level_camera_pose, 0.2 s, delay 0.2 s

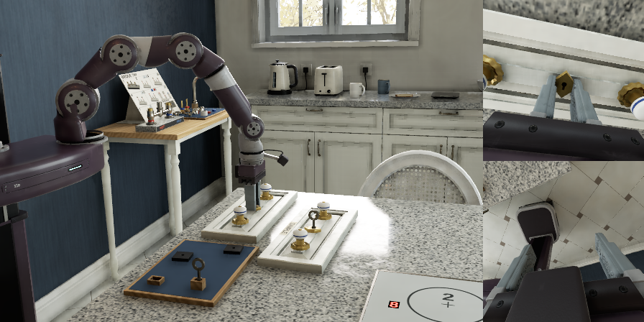R -483 265 957, 0 100 0, -50 0 -86, 94. L 16 516 1599, 0 100 1, -35 0 -94, 25. Base. Camera 551, -1 24 97, 100 3 0
R379566489500600500450500414094 L504629650500600501465500406025 B500500500

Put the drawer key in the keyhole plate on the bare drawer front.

L504628650499600500465500406036
